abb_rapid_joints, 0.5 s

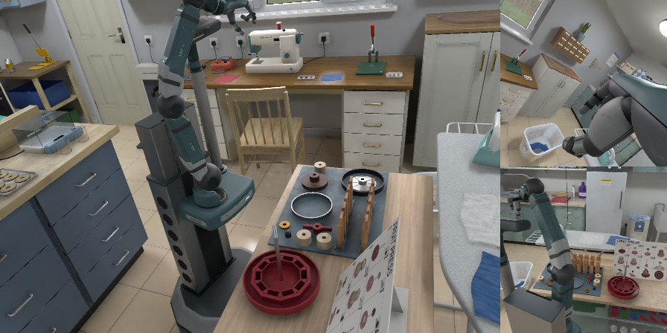R joints -69 -18 51 84 6, 148 277 1411, 10 44 -89, 41 80 44, 28, tips 15 15 124, 15 73 125, 6 44 74. Torso joints 411. Base. Camera 1039 -834 1699, -57 63 -53, 79 59 -14
MoveAbsJ [-68.5,-17.7,50.9,83.5,6.4], vmax, fine, tool0;
g_MoveTo 28.5;
Set_thumb [15.2,15.0,124.4];
Set_index [15.3,73.2,125.1];
Set_middle [6.2,43.8,74.1];
Set_torso [411.1];
Set_base [0.0,0.0,0.0];

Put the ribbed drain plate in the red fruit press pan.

MoveAbsJ [-66.3,-16.8,51.9,83.9,11.5], vmax, fine, tool0;
g_MoveTo 23.7;
Set_thumb [15.2,19.0,124.4];
Set_index [15.1,73.4,125.4];
Set_middle [6.2,42.8,74.5];
